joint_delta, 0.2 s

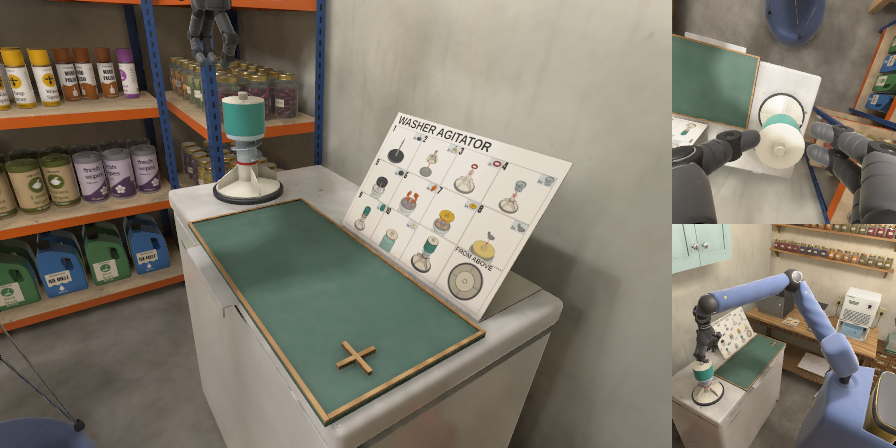R joints 139 5 -118 87 -70 50 66, 738 105 352, 0 1 -100, -23 97 1, 59, tips 0 -41 167, 15 41 169, -15 41 169. Torso joints 575. Base. Camera 462 -924 453, 47 76 -46, 86 -51 4

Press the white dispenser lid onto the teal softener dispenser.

R502501503503496505500501t500499500i500500500m500500500 B500500500
